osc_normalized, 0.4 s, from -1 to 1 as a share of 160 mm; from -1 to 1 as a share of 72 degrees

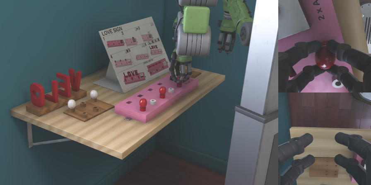R 406 -408 175, 0 0 -100, -35 94 0, 30, tips 18 -23 146, 18 23 147, -18 23 146, -18 -23 147. L 438 -138 71, 0 0 -100, -100 7 0, 6, tips 20 9 144, 18 -12 146, -18 -4 145, -18 9 146. Base. Camera -723 1114 732, 69 -60 -40, -64 -76 4

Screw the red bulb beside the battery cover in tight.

[0.000, 0.000, 0.000, 0.000, 0.000, 0.000, 0.53, 0.000, 0.000, 0.000, 0.000, 0.000, 0.000, 0.000, 0.000, 0.000, 0.000, 0.000, 0.000, -0.002, 0.000, -0.001, 0.000, 0.000, -0.005, 0.92, 0.004, 0.036, 0.015, 0.000, -0.054, 0.017, 0.000, -0.068, 0.023, 0.000, 0.057, 0.018, 0.000, 0.000, 0.000]
